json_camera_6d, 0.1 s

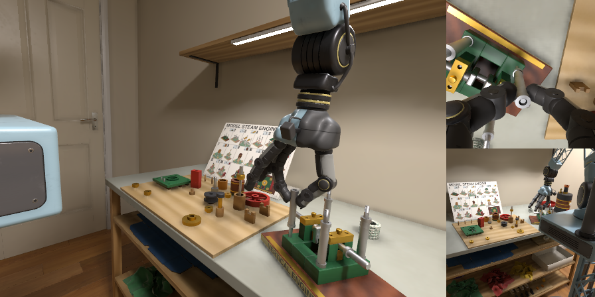R 149 96 450, -11 97 21, -71 -22 66, 8, tips 0 -16 175, 30 95 176, 0 15 177, -30 108 170. Camera 1096, 5 -99 -15
{"arm": {"position": [0.149, 0.096, 0.450], "rotation": [-0.692, 0.075, -0.718, -0.713, -0.223, 0.664], "gripper": 0.008, "thumb": [0.000, -0.016, 0.175], "index": [0.030, 0.095, 0.176], "middle": [0.000, 0.015, 0.177], "ring": [-0.030, 0.108, 0.170]}}

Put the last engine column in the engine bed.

{"arm": {"position": [0.148, 0.115, 0.452], "rotation": [-0.692, 0.075, -0.718, -0.713, -0.223, 0.664], "gripper": 0.000, "thumb": [0.000, 0.013, 0.159], "index": [0.030, 0.095, 0.176], "middle": [0.000, -0.029, 0.149], "ring": [-0.030, 0.109, 0.170]}}
